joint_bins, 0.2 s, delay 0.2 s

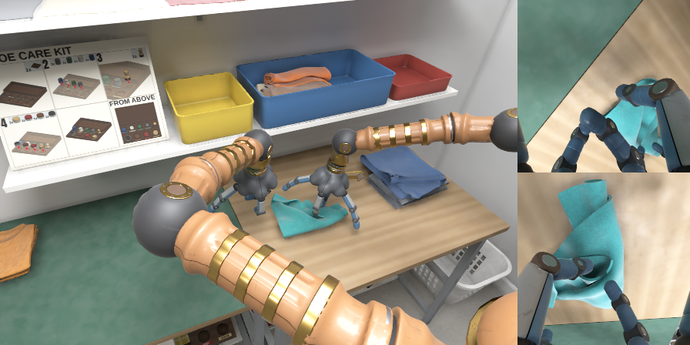R joints 17 87 -108 74 96 -63 -73, 785 24 78, 3 18 -98, -62 77 12, 30, tips 0 -35 179, 139 0 161, 0 15 179, -138 0 161. L joints 43 97 -109 89 88 -59 -133, 823 251 157, 26 -6 -96, 97 -3 26, 48, tips 0 38 179, 140 0 161, -1 -30 179, 23 0 138. Torso joints 342. Base. Camera 85 512 920, 72 -27 -64, -35 -94 1

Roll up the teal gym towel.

127 127 125 127 128 131 128 39 128 128 128 128 128 128 128 128 128 128 128 128 128 128 128 128 128 128 128 62 128 128 128 128 128 128 128 128 128 128 128 128 128 128 128 128
